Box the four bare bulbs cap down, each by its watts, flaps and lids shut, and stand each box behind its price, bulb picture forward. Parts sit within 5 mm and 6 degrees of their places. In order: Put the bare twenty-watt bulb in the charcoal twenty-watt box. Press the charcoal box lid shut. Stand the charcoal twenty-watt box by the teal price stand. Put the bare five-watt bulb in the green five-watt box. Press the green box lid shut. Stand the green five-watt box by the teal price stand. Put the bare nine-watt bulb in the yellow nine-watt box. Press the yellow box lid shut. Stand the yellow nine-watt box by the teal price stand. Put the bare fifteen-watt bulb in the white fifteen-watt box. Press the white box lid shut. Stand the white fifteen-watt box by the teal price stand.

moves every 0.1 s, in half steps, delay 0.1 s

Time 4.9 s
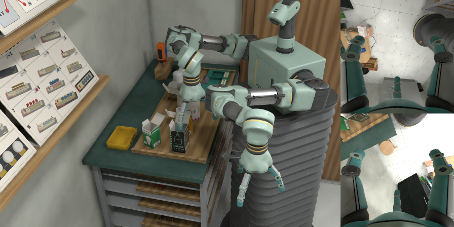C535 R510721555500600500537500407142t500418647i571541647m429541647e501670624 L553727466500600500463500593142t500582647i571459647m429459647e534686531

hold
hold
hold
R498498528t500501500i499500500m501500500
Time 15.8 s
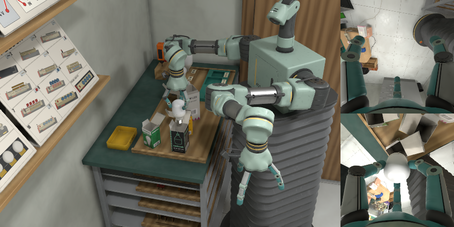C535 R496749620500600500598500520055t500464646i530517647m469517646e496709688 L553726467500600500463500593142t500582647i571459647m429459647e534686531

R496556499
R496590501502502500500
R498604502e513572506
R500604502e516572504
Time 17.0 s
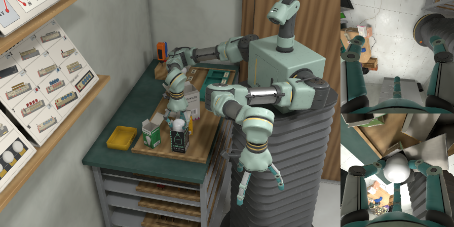C535 R495776621500600500598500519055t500464646i530517647m469517646e500726690 L553726467500600500463500593142t500582647i571459647m429459647e534686531

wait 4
Rt500504499i495497499m505497499
Rt500499500i499500500m501500500
R504488502t500498500i501501500m499501500
R504470502i501501500m499501500
R506452517496500501500
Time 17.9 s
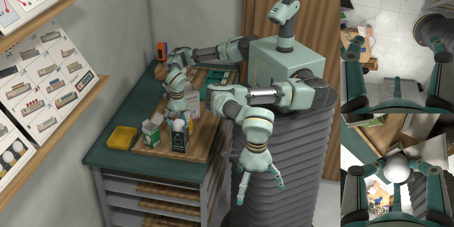C535 R495776621500600500598500519058t500462646i531518647m468518647e500726690 L553726467500600500463500593142t500582647i571459647m429459647e534686531

R511442538492500503500t500499500i502501500m498501500
R516448565485500504500i503502500
R521462587481500508500t500499500m498501500
R522482594479500507500t500499500m498501500
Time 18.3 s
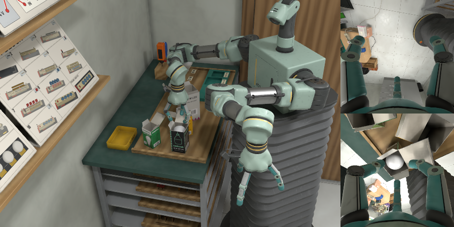C535 R496768625499600497598502519061t500461646i533519647m467519647e502722696 L553726467500600500463500593142t500582647i571459647m429459647e534686531

R522498583481500506500
R517504559487500504500m499501500
R510504532
hold
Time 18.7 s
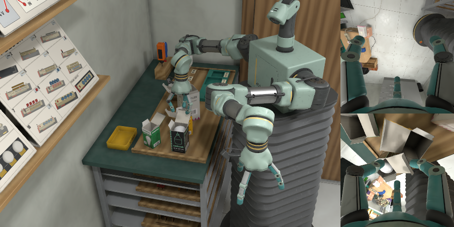C535 R499767639495599486598508519064t500460646i535520647m465520647e514720714 L553726467500600500463500593142t500582647i571459647m429459647e534686531

hold
hold
hold
hold
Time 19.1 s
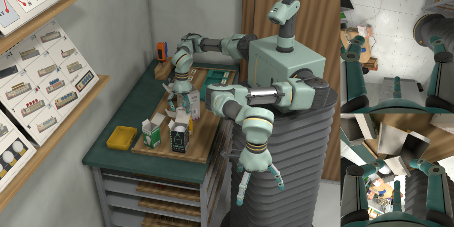C535 R499767640494599485598508519064t500460646i535520647m465520647e516720717 L553726467500600500463500593142t500582647i571459647m429459647e534686531

hold
hold
R502498500
hold
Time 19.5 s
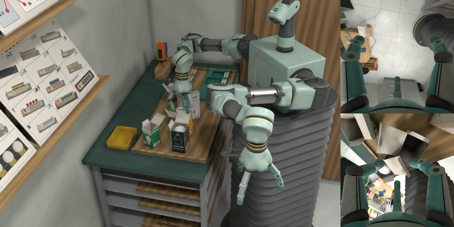C535 R499767640494599485598508519064t500460646i535520647m465520647e516720717 L553726467500600500463500593142t500582647i571459647m429459647e534686531

hold
R503510494494500501500
R502522488490500503500
R498536482485500504500
R497540479483500504500
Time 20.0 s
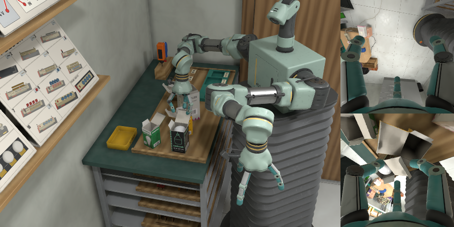C535 R499769639494598482598509518064t500460646i535520647m465520647e517721717 L553726467500600500463500593142t500582647i571459647m429459647e534686531

R497540479485500504500
R496534481485500504500
R500522488
R501508492t500498500i501501500m499501500
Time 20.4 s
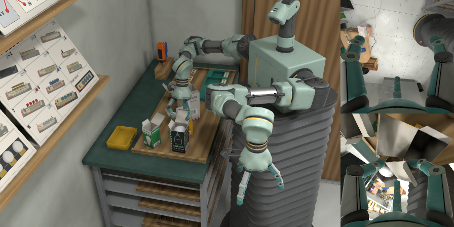C535 R498776636492596474598513518064t500460646i535520647m465520647e520725719 L553726467500600500463500593142t500582647i571459647m429459647e534686531

R501490492
R502476486t500497500i503502500m498501500
R503462480m498501500
R503456474t500496500i504502500m496502500
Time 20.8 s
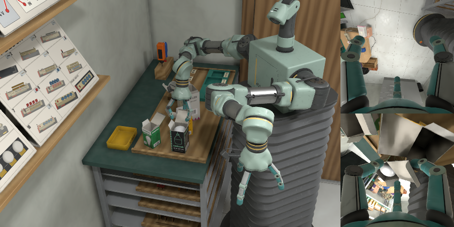C535 R498775634491596473598514517068t500458646i536521647m464521647e520725719 L553726467500600500463500593142t500582647i571459647m429459647e534686531

R502454468506500499500
R499456462510500497500t500496500i503502500m496502500
R496462455519500494500t500497500i503502500m497502500
R492470451525500491500t500496500i504502500m496502500
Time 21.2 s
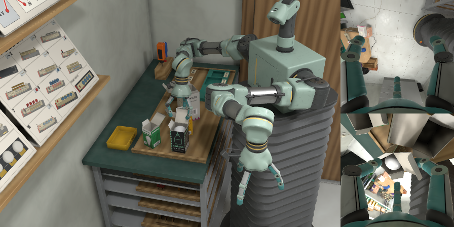C535 R497768629492597476598512518076t500454646i540523647m460523647e515725713 L553726467500600500463500593142t500582647i571459647m429459647e534686531

R489480446530500490500t500496500i504502500m496502500
R487488444532500490500t500496500
R485496444531500492500t500496500i504502500m496502500
R487504444531500492500t500496500m497502500
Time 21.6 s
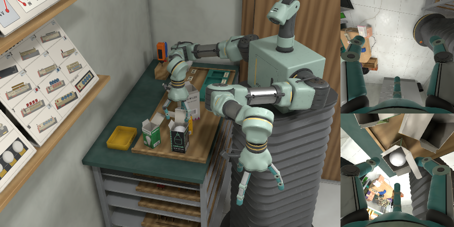C535 R495766622498600491598504519085t500449646i544525647m456525647e503722698 L553726467500600500463500593142t500582647i571459647m429459647e534686531

R486508448529500492500t500496500i504502500m496502500
R489510456525500491500t500497500i503502500m497502500
R498510486519500492500t500496500i504503500m496503500
R508510519513500496500
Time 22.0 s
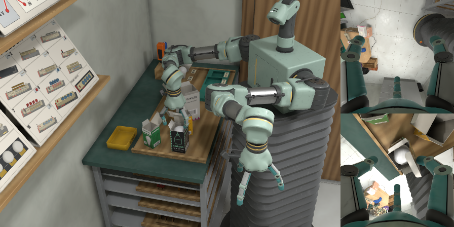C535 R493767614503600507598496519094t500445646i548527647m452527647e495719681 L553726467500600500463500593142t500582647i571459647m429459647e534686531

R518508547508500497500t500494500i505503500m495503500
R522508561508500499500t500497500i503502500m497502500
R524514562508500497500t500494500i506503500m494503500
R521522557512500498500t500498500i502501500m497501500
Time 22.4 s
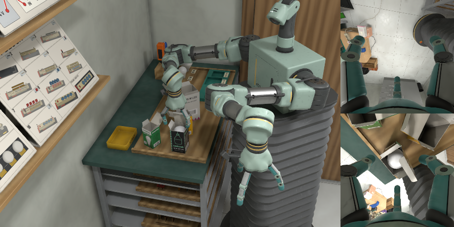C535 R495769621505599512598493519105t500439646i552530647m448530647e495718682 L553726467500600500463500593142t500582647i571459647m429459647e534686531

R519532545515500496500t500494500i505503500m495503500
R514536534515498494500
R510526519513500496500
R505514511t500504500i497498499m503498500
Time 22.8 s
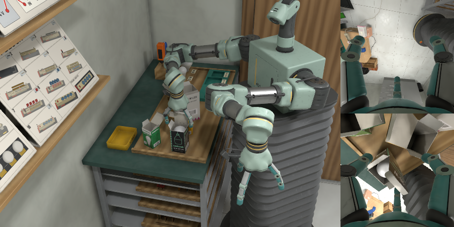C535 R498774628507598520598489518117t500433646i557533647m443533647e497719686 L553726467500600500463500593142t500582647i571459647m429459647e534686531

R504502501506500499500i497498499
R501496496506500499500t500507500i497498500m504498500
R501492492506500497500t500504500i496497500m504498500
R499492490508500497500t500506500i495497500m507496500e487484474
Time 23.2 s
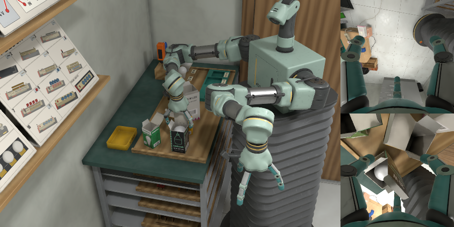C535 R498775628508597523598487518108t500439646i554531647m446531647e497719685 L553726467500600500463500593142t500582647i571459647m429459647e534686531

R499492490508500497500t500508500m504498500e487482472
R499494490508500497500t500508500i493496500m506496500e488482470
R499494492510500497500t500507500i491495500e488482468
R501496492510500497500t500505500m507496500e488482466
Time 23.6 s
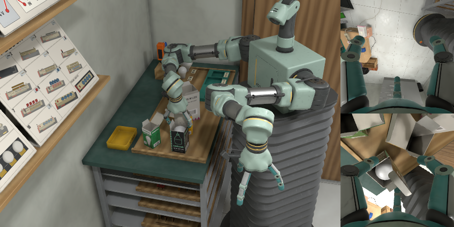C535 R497775627510596528597485517092t500448646i547527646m452528647e495716681 L553726467500600500463500593142t500582647i571459647m429459647e534686531

R501498492510500497500t500505500i491495500m510494500
R499498490510500497500t500507500i493496500m510494500
R499498490510500497500t500507500m506496500
R499498492510500497500t500503500i497498500
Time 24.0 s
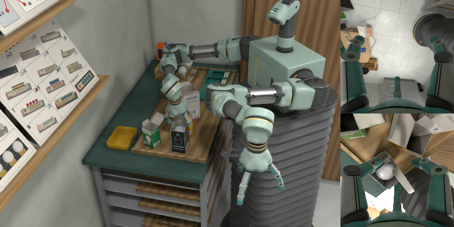C535 R497775626512593533597482516072t500455647i538522647m462522647e493714677 L553726467500600500463500593142t500582647i571459647m429459647e534686531

R499500490510500497500t500502500i497499500m503498500
R499502490508500497500t500510500i492496500m508495500
R499502490508498497500t500512500i490494500m511494500
R498502488t500512500i490494500m511494500
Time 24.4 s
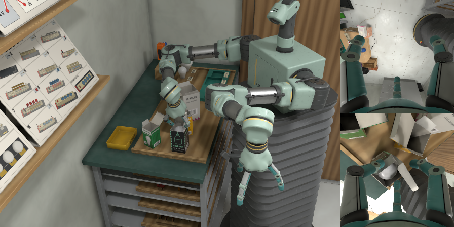C535 R497775624514591539597479515059t500463647i532519647m468519647e492713672 L553726467500600500463500593142t500582647i571459647m429459647e534686531

R496502485506500499500t500503500i499499500m502499499
R496502481504500499500t500503499i497498499m504498499
R495500479504500499500t500503499i497498499m503498499
R495498477
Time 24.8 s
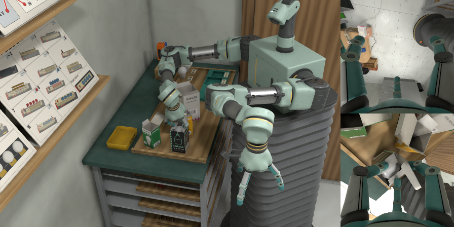C535 R496776622515590541596478515044t500470646i526515646m475515646e491712668 L553726467500600500463500593142t500582647i571459647m429459647e534686531

R495498477502500500500
R495498477502500500500t500501501i499499501m500500501
R496498483i499499500m502499500
R497498490498500502500t500500501i499499500
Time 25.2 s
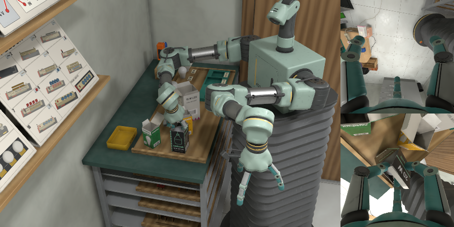C535 R494776618515589543596477514038t500473646i524514646m477514646e491712663 L553726467500600500463500593142t500582647i571459647m429459647e534686531

R499498492487500504500t500499500i500500499m500500499
R499496490475500509500t500497500i502502500m497502500
R499496490466500512500t500490500i509505501m490506501
R497496490462500513500t500496500i504503501m495503501
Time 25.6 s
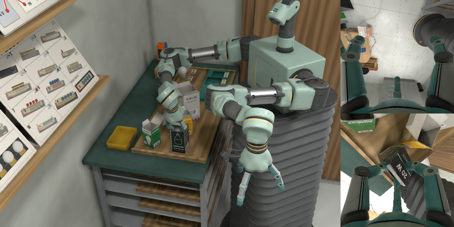C535 R494776616512592536597481516040t500471647i525514646m476514646e491713664 L553726467500600500463500593142t500582647i571459647m429459647e534686531

R499500490458500513500t500491500i509505500m490505500
R499502490456500515500t500497500i503502500m496502500
R499506494458502513500t500491500i508505500m492505500
R501508496464502512500
